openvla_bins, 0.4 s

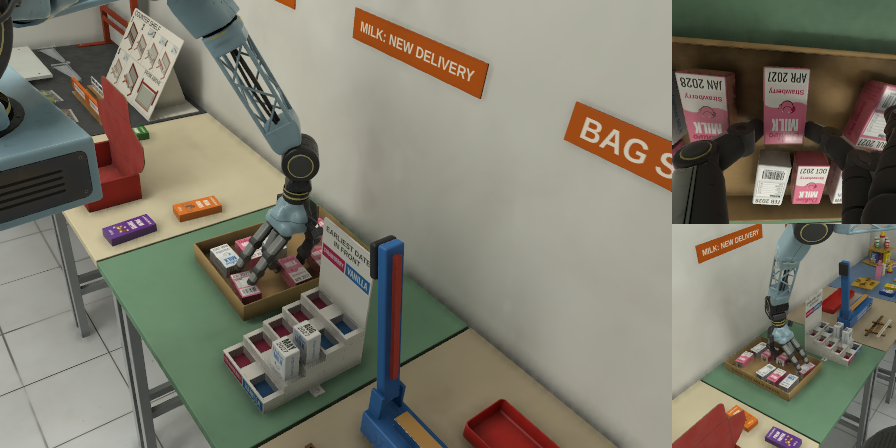R -113 88 1409, -13 83 54, -80 23 -55, 42, tips 0 -34 176, 30 115 165, 0 32 178, -30 115 165. Camera 925, 8 -82 -57

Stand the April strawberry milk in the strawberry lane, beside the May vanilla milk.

132 88 100 128 128 128 46 128 128 128 128 121 132 128 128 128 128 123 130
